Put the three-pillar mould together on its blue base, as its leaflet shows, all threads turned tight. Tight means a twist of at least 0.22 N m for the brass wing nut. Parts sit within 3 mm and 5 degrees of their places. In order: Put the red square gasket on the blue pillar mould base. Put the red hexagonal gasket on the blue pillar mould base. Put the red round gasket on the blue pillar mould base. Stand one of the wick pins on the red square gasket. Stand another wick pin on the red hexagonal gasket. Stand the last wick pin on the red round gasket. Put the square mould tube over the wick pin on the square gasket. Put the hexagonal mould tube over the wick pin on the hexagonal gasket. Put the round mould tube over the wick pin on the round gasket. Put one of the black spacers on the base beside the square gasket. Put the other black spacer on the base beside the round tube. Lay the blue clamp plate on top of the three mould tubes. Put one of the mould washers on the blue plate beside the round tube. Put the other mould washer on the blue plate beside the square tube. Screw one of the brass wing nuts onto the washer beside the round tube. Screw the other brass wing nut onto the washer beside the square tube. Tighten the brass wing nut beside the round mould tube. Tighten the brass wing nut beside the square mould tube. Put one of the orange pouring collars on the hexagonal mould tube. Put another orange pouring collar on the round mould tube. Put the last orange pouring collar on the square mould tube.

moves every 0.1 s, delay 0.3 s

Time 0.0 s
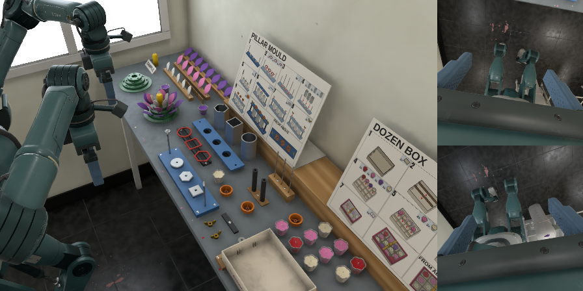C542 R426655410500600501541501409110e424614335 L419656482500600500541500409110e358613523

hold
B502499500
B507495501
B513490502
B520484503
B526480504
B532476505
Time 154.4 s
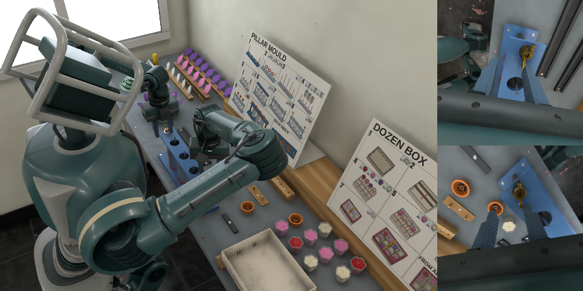C542 R490715461499600501400499498038e518635395 L448715507500600501589500546038e381653541

R495500475 L495500524
R487500480 L503500523
R481500491 L513500517
R480500502 L519500508
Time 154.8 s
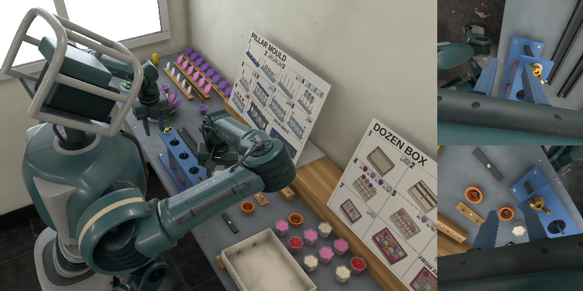C542 R495715453499600502400499499038e522634386 L440716512500600500589500546038e369659538

R484501514 L519500495
R491501520 L516500486
R497500516 L509500487
hold
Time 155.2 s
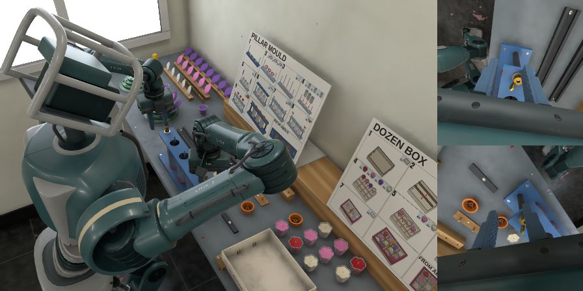C542 R488715449500600502400500499038e521633386 L444716519499600500589500546037e372658539

hold
hold
hold
hold
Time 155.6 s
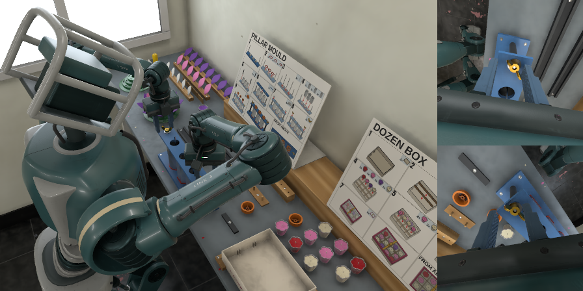C542 R486715454499600501400499498038e519634391 L448716515500600501589500546038e378655540

R501500500 L500500499
R502500499
hold
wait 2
R497500500500493500508 L504500501499492500508
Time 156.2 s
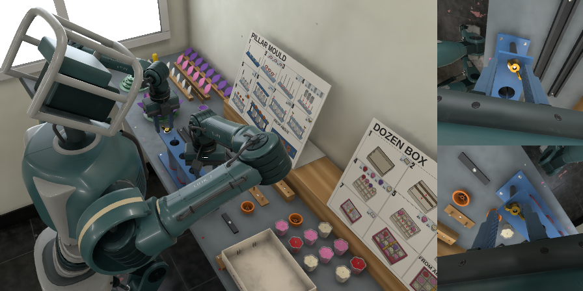C542 R486715454499600502400499498038e520634391 L448716515500600501589500546038e378655540

R493500500500483500500e498499504 L507500503499482500500e506494501
R494501500500468499500 L505500503500468500500e506494500
R498500500501457499500 L502500501500457500500
R499500500500452500500 L500500500500451500500
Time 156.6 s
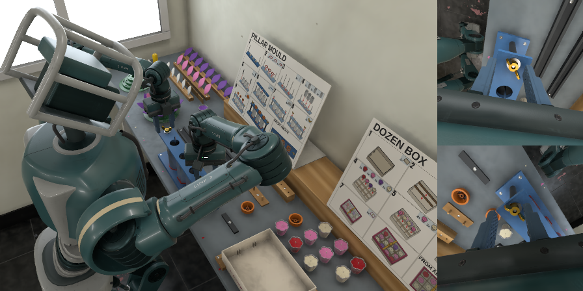C542 R486715454499600501400499491044e520634391 L449716515500600500584500554046e379655540

R500500500500451500500 L500500500500450500500
R500500500500450500500 L500500500500449500500
R500500500500450499500e503507499 L500500500500449500500e500498500
R500500500501451499500 L500500500500449500500
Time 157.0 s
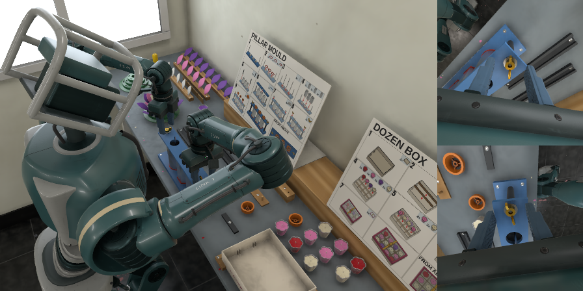C542 R484715454499600501425500434046e520637392 L450716515500600500536500593046e380654541

R500500500500451500500 L500500500500449500500
R500500500500451500500 L499500500500449500500
R500500501500450500500e502506500 L500500500500450500500e500498500
R500500500500450499500 L500500500500450500500
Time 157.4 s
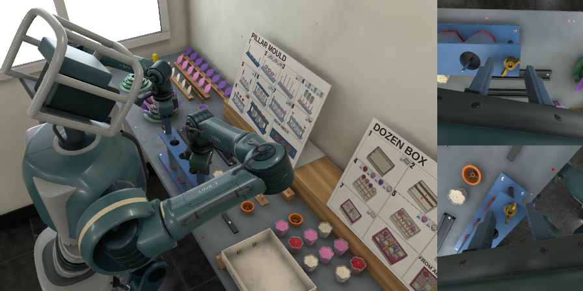C542 R484715454500600502489502401046e522640391 L450716515500600500462500593046e380654541

R500500500500450499500 L500500500500449500500
R500500500500451500500 L500500500500448500500
R500500500500451500500 L500500500500449500500e500498500
R500500500501451499500 L500500500500450500500
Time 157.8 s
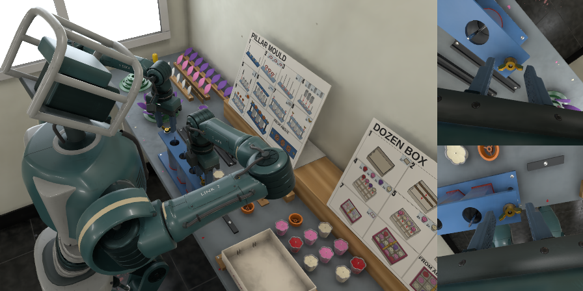C542 R484715454500600501550501414046e523644391 L450716515500600500414500551046e380653541

R500500500500454499500 L500500500500453500500
R500500499500471500500 L500500500499470500500
R500500500500489500500
L500500500500498500500
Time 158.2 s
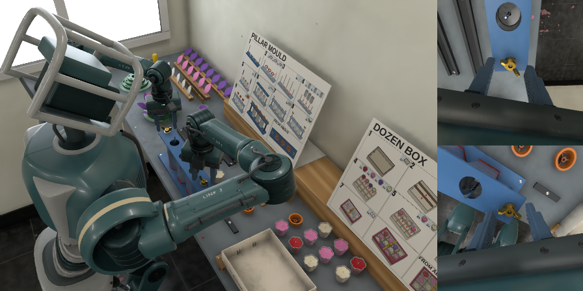C542 R484715454500600502597501478046e524647391 L450716515500600501405500469046e380653541

R500500500500500500460 L500500500500500500460
R500500500500500500460e499496500 L500500500500500500460
R500500500500500500460 L500500500500500500460
R500500500500500500464
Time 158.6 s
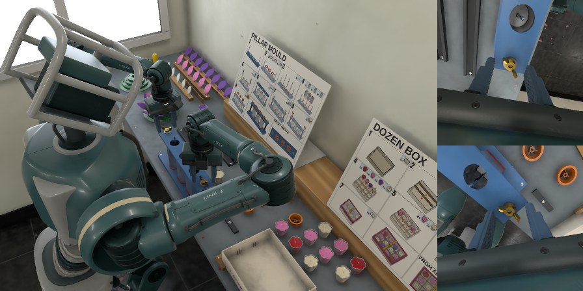C542 R484715454500600501600500495046e524648391 L450716515500600500412500452045e380654541

hold
hold
R501500500
hold
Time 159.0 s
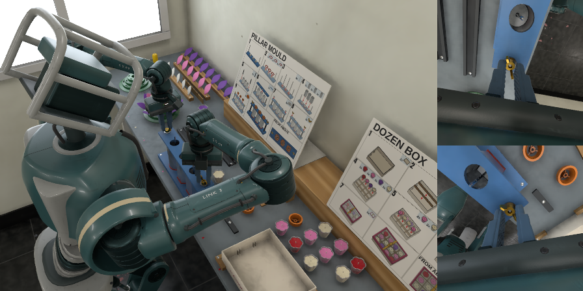C542 R484715454499600502600501496014e524647391 L450716515500600500412500452010e380654541

R501500500500504500500 L500500500500504500500
R501500500500523500500 L500500500500523500500e502497499
R501500500500543500500 L500500500500544500500
R501500500499553500500 L500500500501554500500
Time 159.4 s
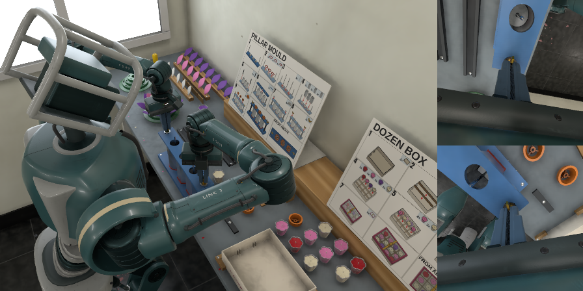C542 R484715454499600502600501496003e524647391 L450716515500600500412500452003e380654541

R501500500499555500500e498491501 L500500500501556500500
R501500500500555501500 L500500500501556500500
R501500500500555501500 L500500500501556500500
R501500500499555501500e497491501 L500500500501556500500e500499500
